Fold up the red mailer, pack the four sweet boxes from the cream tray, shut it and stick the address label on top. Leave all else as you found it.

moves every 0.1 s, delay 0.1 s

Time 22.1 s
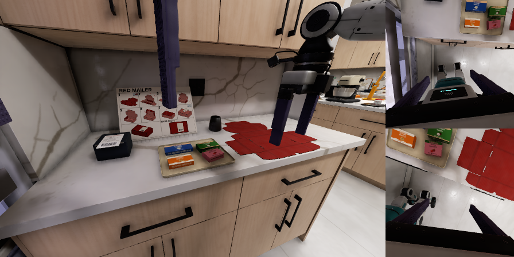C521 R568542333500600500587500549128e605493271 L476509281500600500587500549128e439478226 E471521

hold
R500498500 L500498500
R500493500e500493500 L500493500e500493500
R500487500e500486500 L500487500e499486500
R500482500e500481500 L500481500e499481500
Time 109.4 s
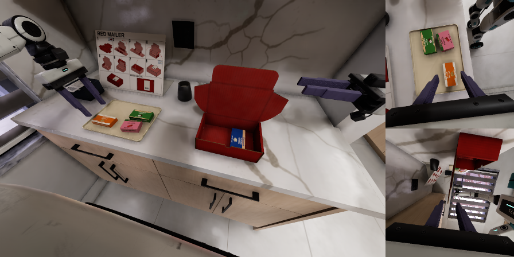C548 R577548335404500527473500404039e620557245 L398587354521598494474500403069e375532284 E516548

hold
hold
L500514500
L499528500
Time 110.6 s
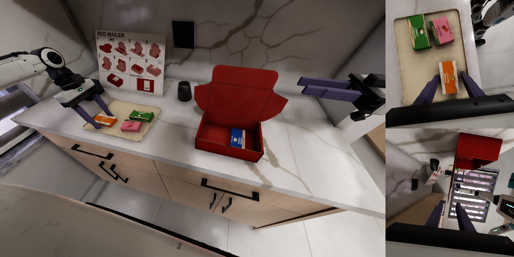C548 R577548335404500527473500404039e620557245 L398605354520598495474500403069e374536283 E516548

hold
hold
hold
hold
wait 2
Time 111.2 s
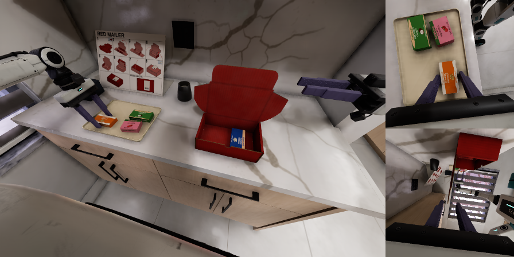C548 R577548335404500527473500404039e620557245 L397605354520598495474500403049e374536283 E516548

hold
L500497500
L500478500
L500462500500500500490
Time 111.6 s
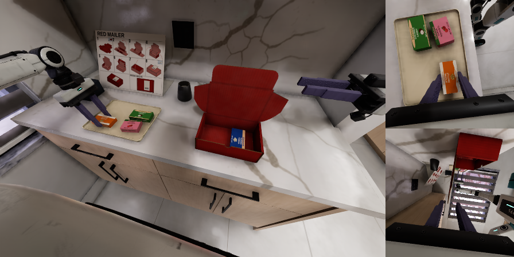C548 R577548335404501527473500404039e620557245 L398601354520598495474500403049e374535283 E516548

L500471500
L500490500
hold
hold
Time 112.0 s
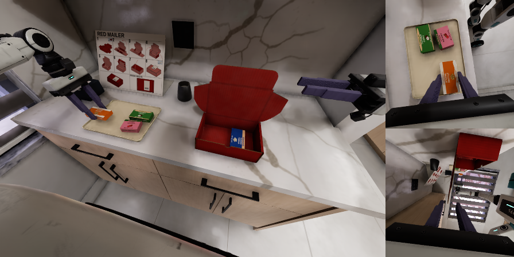C548 R577548335404500527473500404039e620557245 L397594354520598495474500403049e374534283 E516548

hold
hold
L517480496500492500500
L536462491500483500500
L550466487500477500500e498491495
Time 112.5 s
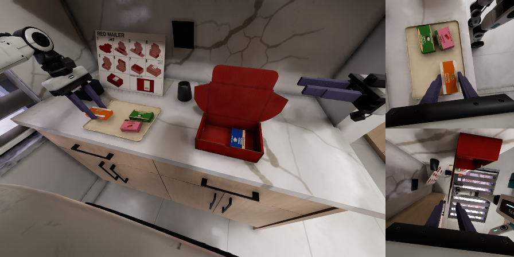C548 R577548335404501527473500404039e620557245 L403588353520598497483501402049e374532281 E516548

L559482486499473499500
L564493487499471499500
L565499487499471499500
L566501486499471499500
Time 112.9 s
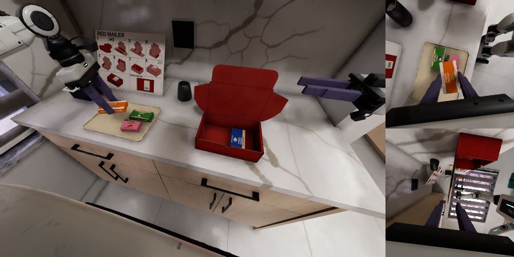C548 R577548335404500527473500404039e620557245 L425581348519598505518501402049e374530282 E516548

L566501487500471499500
L566501487500471499500e524488528
L566501487499470499500e531484532
L565500487500470499500e540484535
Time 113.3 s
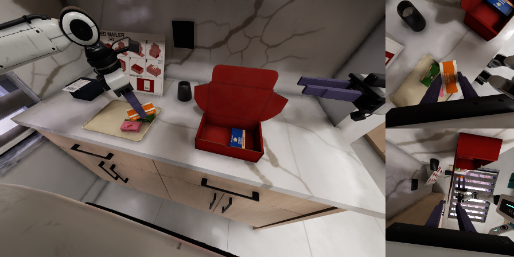C548 R577548335404501527473500404039e620557245 L457581341515598514563501422049e386525296 E516548

L565501487500471499500e548484535
L564501488500473499500e556484533
L563501488500475499500e560485528
L563501489500480499500e561487522
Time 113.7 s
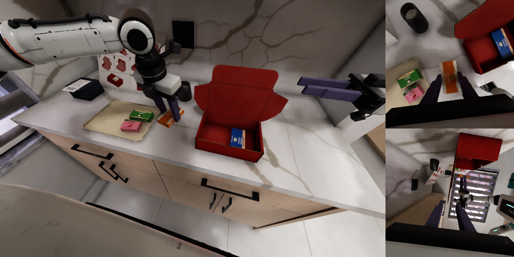C548 R577548335404500527473500404039e620557245 L482582337509598518587501451049e403519307 E516548

L563502491500486499500e563493517
L562503492500493499500e561496511
L558507493e555501506
L540520496500499498500e537510504
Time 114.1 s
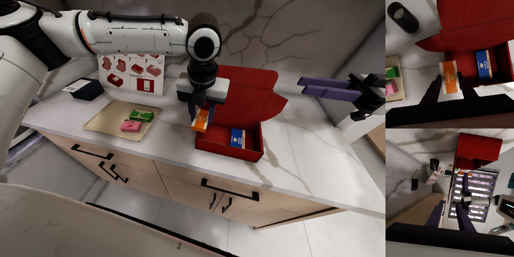C548 R577548335404500527473500404039e620557245 L513583332504598520596502472049e438516316 E516548

L520534499e519517504
L507541502e507519504
L501540502
L500530501
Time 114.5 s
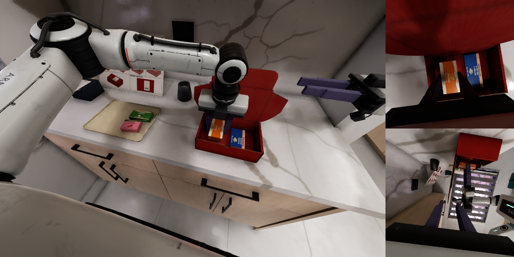C548 R577548335404501527473500404039e620557245 L522596331505598520596500473049e443521317 E516548

L500518501500500500515
L499509500
hold
hold
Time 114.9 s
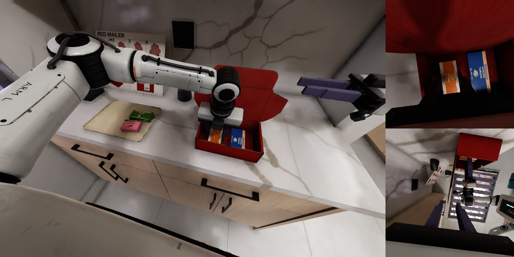C548 R577548335404500527473500404039e620557245 L521605331505598520596500473049e444526318 E516548

hold
hold
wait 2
L500480500
L500460500
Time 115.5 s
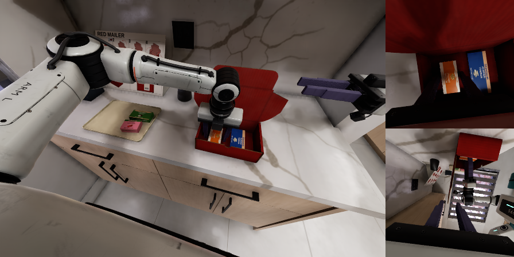C548 R577548335404500527473500404039e620557245 L521604331505598520596500473064e443525318 E516548

L496451500e494474495
L488454501500500500517
L466469504
L444486507500499501527
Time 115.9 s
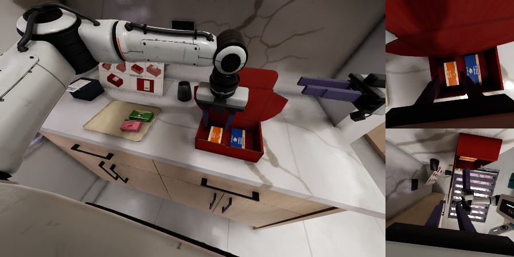C548 R577548335404500527473500404039e620557246 L517584332506598520596500473064e435516316 E516548

L434496510e437500490
L433500510499499501529
L433503511499498501500
L433505512
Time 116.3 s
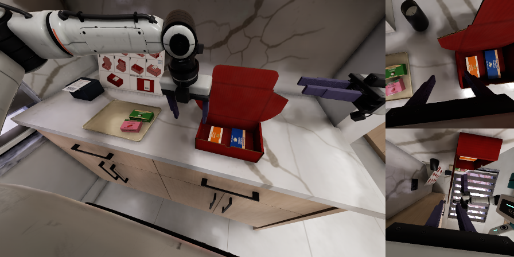C548 R577548335404500527473500404039e620557245 L489582336506598520597500474093e408518310 E516548

L433507512500498501500
L434507513e451511468
L434506513
L434506513500499501500
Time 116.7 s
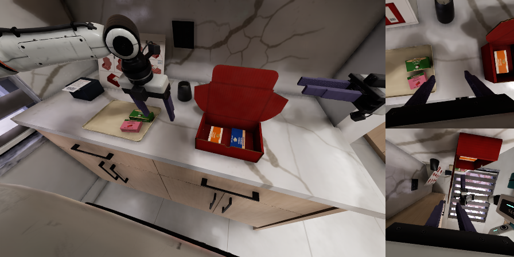C548 R577548335404500527473500404039e620557245 L460584342505598521597500476093e385524295 E516548

L434507513500498501500
L439506512
L463503507
L488501502500499501500
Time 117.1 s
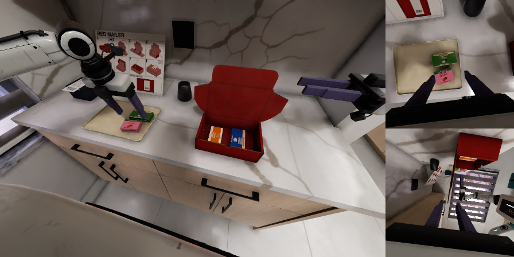C548 R577548335404500527473500404039e620557245 L433587347505598520597500478093e374530282 E516548

hold
L501500500
L500502501500498500505
L498514502500491500500
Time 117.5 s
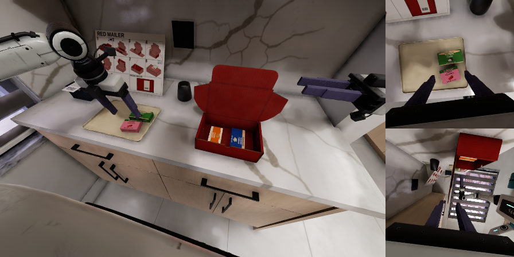C548 R577548335404500527473500404039e620557245 L432587347504598520598501479093e374530283 E516548

L497527503500484500506
L498530502500486500500
L498527501500491500500
L499523500
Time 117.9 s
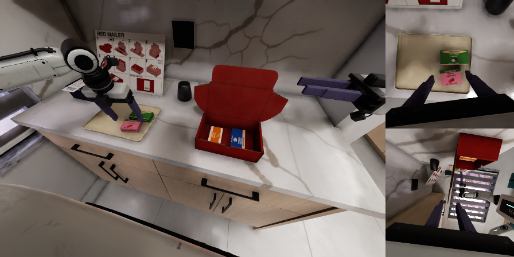C548 R577548335404500527473500404039e620557245 L431598348500598520600501497099e375533284 E516548

L500521500500499500467e500501500
L500513500
hold
L500500499
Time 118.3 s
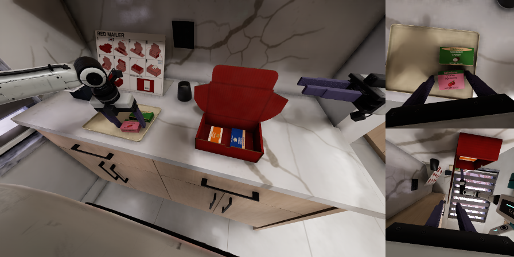C548 R577548335404500527473500404039e620557245 L431605348499598520600501499099e375533284 E516548

hold
hold
hold
hold
L500496500
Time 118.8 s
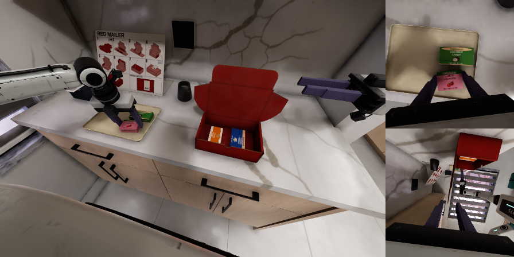C548 R577548335404500527473500404039e620557245 L431605348500598521600501499075e375533284 E516548

L500478500
L500462500
L501471500
L500490500
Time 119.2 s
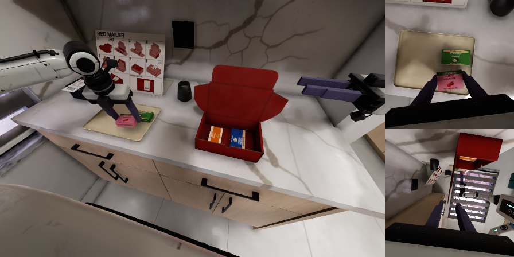C548 R577548335404500527473500404039e620557246 L431594348500598521600500499075e375531284 E516548

L500499501
hold
L502496499
L513480496500502500500
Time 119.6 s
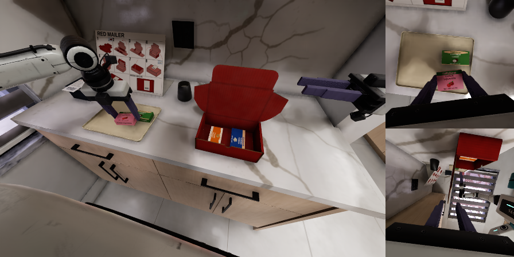C548 R577548335404500527473500404039e620557245 L431593348500598520600501499075e375531284 E516548

L527465493500503500500
L541469491500505500500e518481520
L551482490500506500500e525482526
L557493490500507500500e530486529
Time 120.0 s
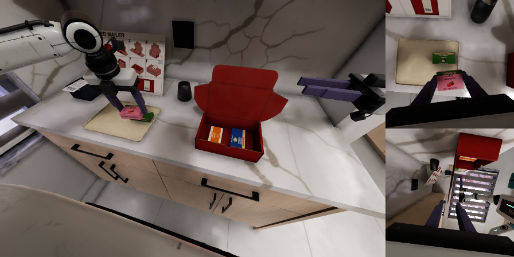C548 R577548335404500527473500404039e620557245 L447581344501598521600501492075e383524293 E516548

L559499489500507499500e534488529
L559501489500507499500
L559501489500507499500
L559501489500507499500
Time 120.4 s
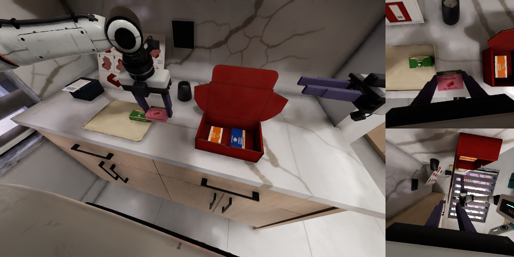C548 R577548335404501527473500404039e620557245 L474581339503598520598501482075e399519305 E516548

L558501490500507499500e546491521
L557501489500506499500e548490517
L557501489500504499500
L556501490
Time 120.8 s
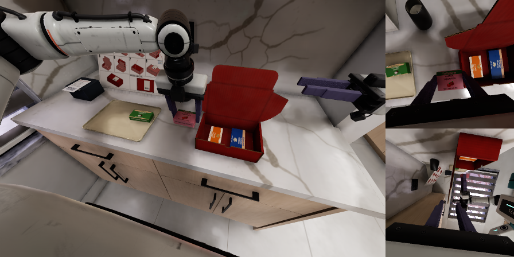C548 R577548335404501527473500404039e620557245 L499582334505598520596501474075e421516314 E516548

L555501490500501500500
L554501490
L554501490501501499500e551498499
L554501490e551498495
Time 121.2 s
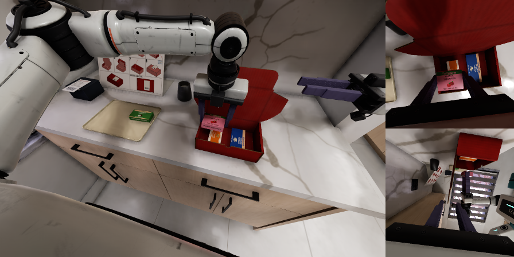C548 R577548335404501527473500404039e620557245 L523583330504598519596501473075e445515315 E516548

L553502491e550501492
L543512493e541509493
L530523496e528513495
L514531499e514515499
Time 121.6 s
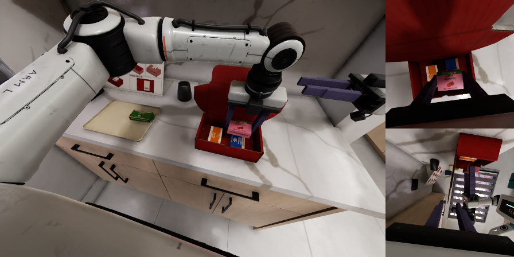C548 R577548335404500527473500404039e620557245 L542588326505598520596501472075e464519312 E516548

L504533502e505516502
L500528502
L499518501500500500511
L499508500
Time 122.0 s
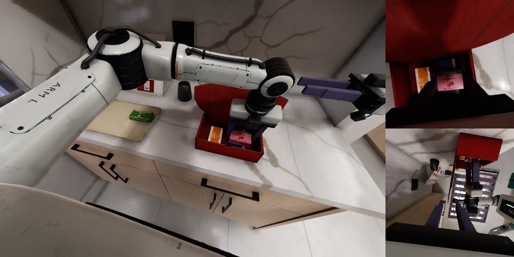C548 R577548335404500527473500404039e620557245 L544600327505598520596501472075e466525313 E516548

hold
hold
hold
hold
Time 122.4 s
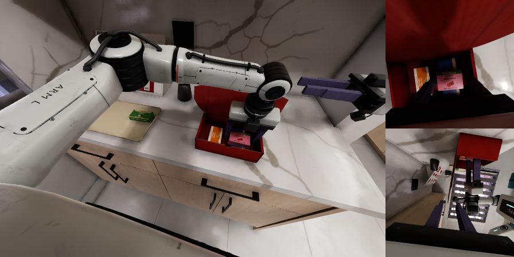C548 R577548335404500527473500404039e620557245 L544600327505598520596501472086e466525313 E516548

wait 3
L500481501
L499462501
L496460500
L489469500500501500497
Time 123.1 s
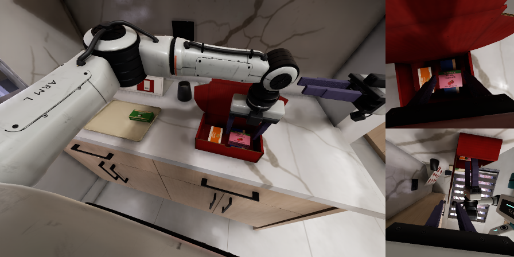C548 R577548335404500527473500404039e620557245 L543590327505598520596500472086e464519313 E516548

L469481505500507500500e464488507
L448492509500514500500e442493511
L438497511499517500500e432501509
L437498511499517501500e433505503
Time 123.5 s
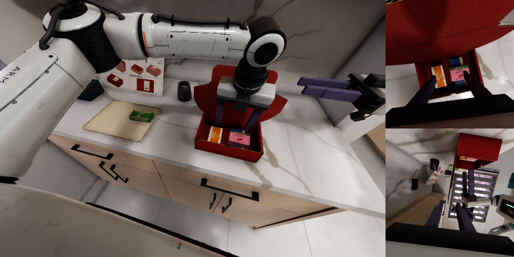C548 R577548335404500527473500404039e620557245 L527583329509598520591500459086e442517316 E516548

L438498511499517501500e433505496
L439499512499519501500
L439501516500521501500
L440503519500523501493
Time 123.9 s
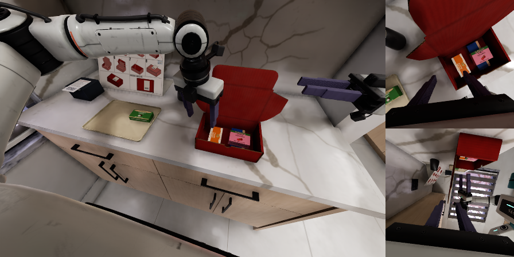C548 R577548335404500527473500404039e620557245 L503582334513598517579500438083e420519314 E516548

L442504522500525501500
L443505525500527501500e460510479
L444506527500528501500
L444505527500528501500
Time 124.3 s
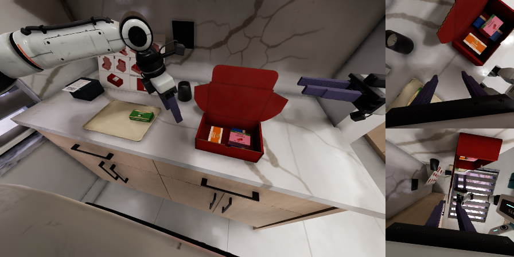C548 R577548335404500527473500404039e620557245 L474583345519598510545500411076e394526303 E516548

L444506526500528501500
L444506527501529501500
L444506527501529501500
L448506525501527501500e499500499
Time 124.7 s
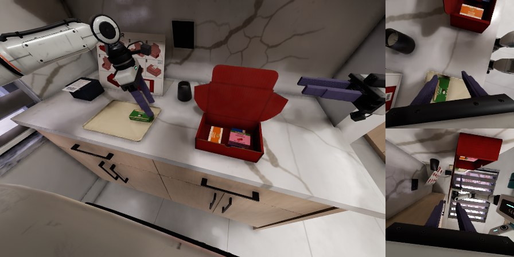C548 R577548335404500527473500404039e620557245 L449586357521598500504500400076e388531299 E516548

L468503516501517500500e501499501
Le501499501
L500500500
hold
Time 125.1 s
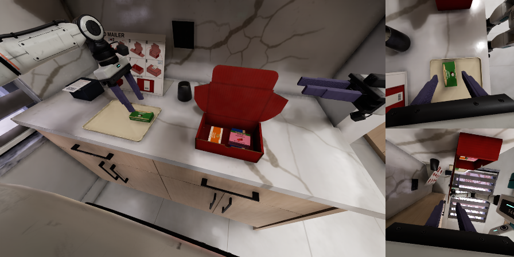C548 R577548335404500527473500404039e620557245 L438587362521598496483500401076e388530299 E516548

L500502501
L498514501500503501500
L496527501500506501500
L496531501500505500500
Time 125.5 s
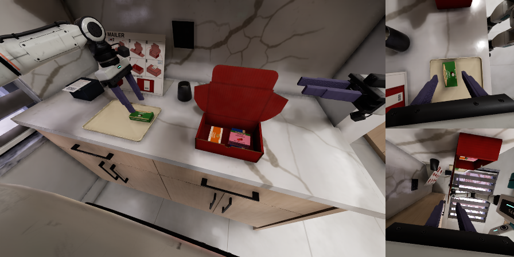C548 R577548335404500527473500404039e620557245 L437591362520598496480500402076e388532299 E516548

L498527501
L499523501
L500521500
L500513500
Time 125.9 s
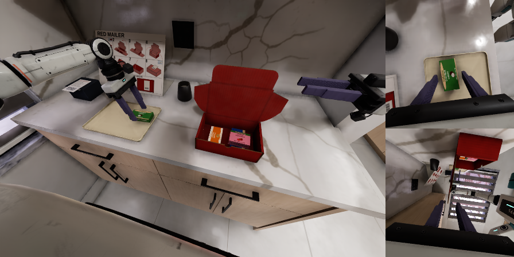C548 R577548335404500527473500404039e620557245 L436603363520598495477500403076e388536299 E516548

L500504500
hold
L500500500500501500467
hold
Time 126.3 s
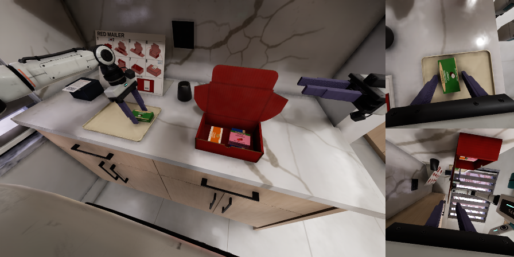C548 R577548335404500527473500404039e620557245 L436605363520598495477500403076e388536299 E516548

hold
hold
hold
hold
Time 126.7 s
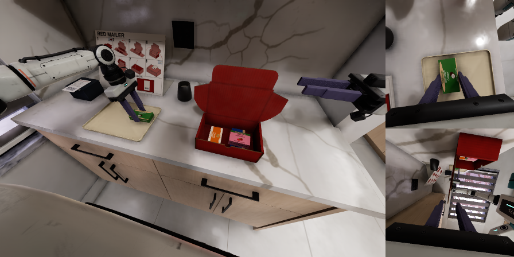C548 R577548335404500527473500404039e620557245 L436605363520598495476500403051e388536299 E516548

L500496500
L500478500
L500462500
L500470499e500488499
hold
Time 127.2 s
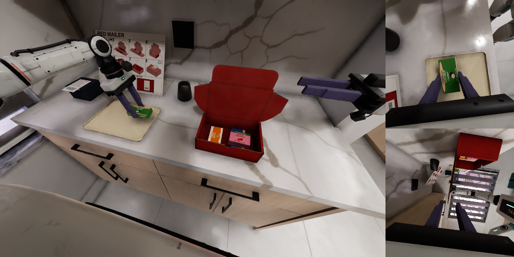C548 R577548335404500527473500404039e620557245 L436596362520598496476500403051e388534299 E516548

hold
hold
R500500500 L512481497500492500500
L524464492500484500500
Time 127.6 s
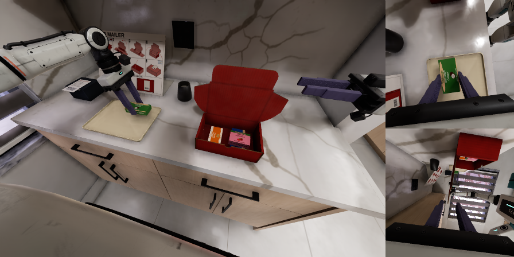C548 R577548335404500527473500404039e620557245 L437593362520598495478500402051e388532299 E516548

L532467487500478500500
L536481483500475500500
L537492482499473500500
L537497482499472499500e505492503
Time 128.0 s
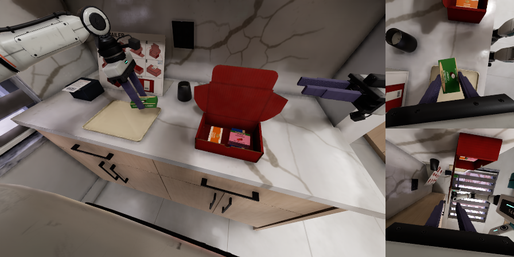C548 R577548335404500527473500404039e620557246 L452581356520598504513501401051e389528299 E516548

L537500481499472499500
L537500480499472499500
L536501481500472499500
L537501481500472500500
